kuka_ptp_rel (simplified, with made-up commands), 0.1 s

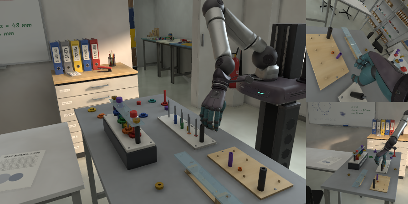R joints 30 48 61 117 79 -26 -113, 495 189 128, 0 0 -100, 84 54 0, 26, tips 15 26 124, 21 67 125, 4 67 125, -13 68 122, -27 70 109. Torso joints 754. Base. Camera 1056 854 532, -39 -86 -34, -91 42 -4

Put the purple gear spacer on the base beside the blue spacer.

PTP_REL {A1 -3.59, A2 1.81, A3 -0.40, A4 -1.84, A5 -1.22, A6 -1.31, A7 1.01}
GRIP(25.2)
